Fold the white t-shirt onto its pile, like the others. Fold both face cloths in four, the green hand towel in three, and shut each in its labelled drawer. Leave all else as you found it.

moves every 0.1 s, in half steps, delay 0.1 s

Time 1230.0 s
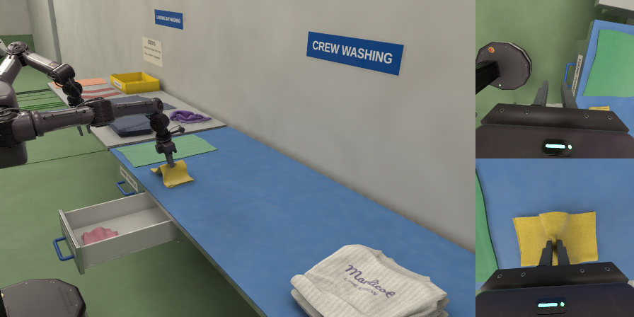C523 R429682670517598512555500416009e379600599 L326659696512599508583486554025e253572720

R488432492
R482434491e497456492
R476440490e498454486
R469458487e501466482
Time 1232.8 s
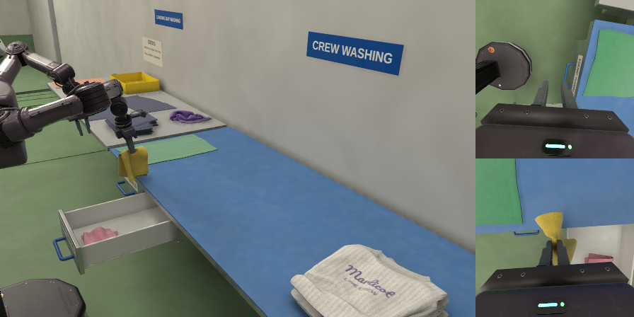C523 R390663656512597519556509417009e385582570 L327659696512599508583486555025e253572720

hold
hold
R481498493502498502500
R461500489507498505500
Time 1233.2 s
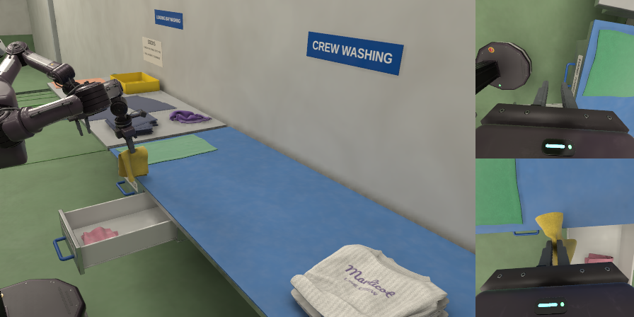C523 R390663656512597519556509417009e385582570 L327659696512599508583486555025e253572720

R446506483509498506500
R440512482512498508500
R447518485514498510500
R457522489514498510500e507520468
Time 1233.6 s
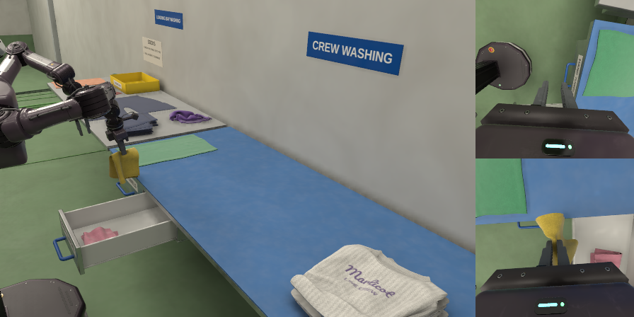C523 R379665653508597525556516419009e386585564 L326659696512599508583486555025e253572720

R470530493514498510500
R483536497516498511500
R487546498519496513500
R489554498519496513500
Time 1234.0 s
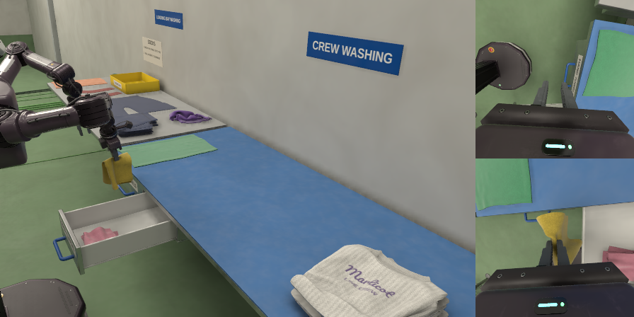C523 R373672652500593536555530422009e388591557 L326659696512599508583486555025e253572720

R490560500519498513500
R492560501519498513500
R496554501521498513500e497542470
R501548494521498513500
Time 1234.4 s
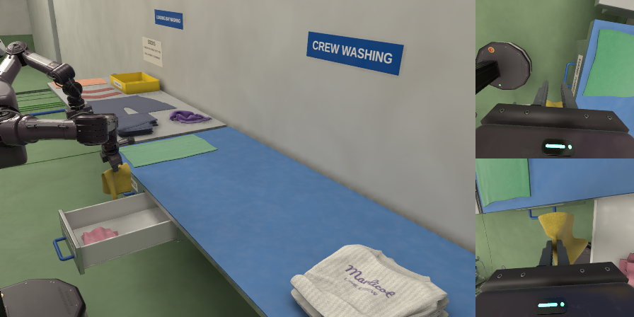C523 R371685653490587548553545429008e388603548 L327659696512599508583486555025e253572720

R509544482521498513500
R516542473521498513500
R521534468519496513500
R524528463516498511500
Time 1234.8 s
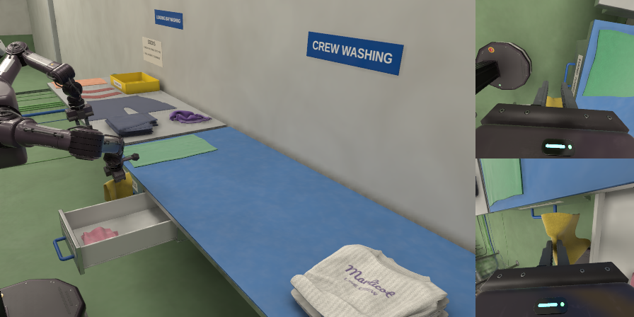C523 R373696650481577560549561437008e386611538 L327659696512599508583486555025e253572720

R526522461511500506500
R527518459509498505500
R529514456507498505500e487500472
R530514454505500503500e490496477
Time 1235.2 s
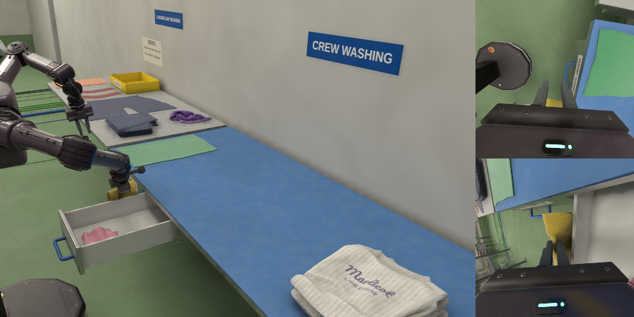C523 R380702640475569568546570445008e382614528 L327659696512599508583486555025e253572720

R530514454
R530514454
R530512454
R530512454
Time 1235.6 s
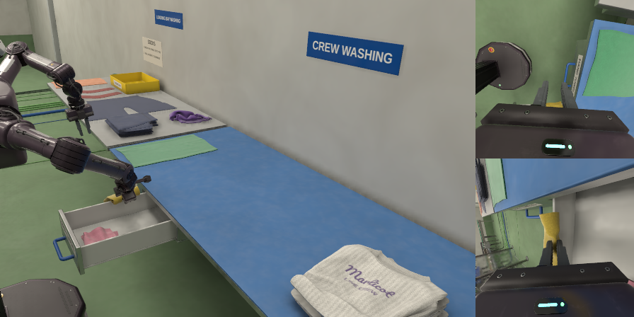C523 R386705631475568569545571446008e380613524 L327659696512599508583486555025e253572720

R531514456
R531514456498500498500
R532518454491502494500
R530524454484502489500
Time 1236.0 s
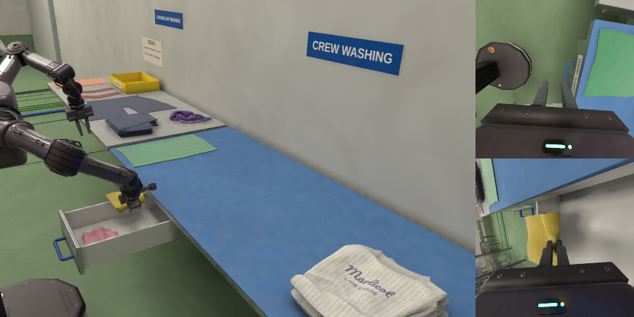C523 R394708619476570568546570445008e377613519 L327659696512599508583486554025e253572720

R529526456479502485500e505490505
R529528456477502484500e505490507
R527528459475502484500e506496509
R526528461475504484500e508494513
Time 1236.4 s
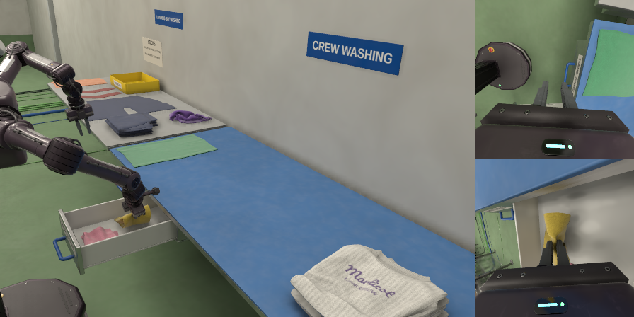C523 R400714610484580558551557436007e377612519 L327659696512599508583486554025e253572720

R519520472481502485500e511496514
R511514484486502490500
R503506491
R499500496497500496500
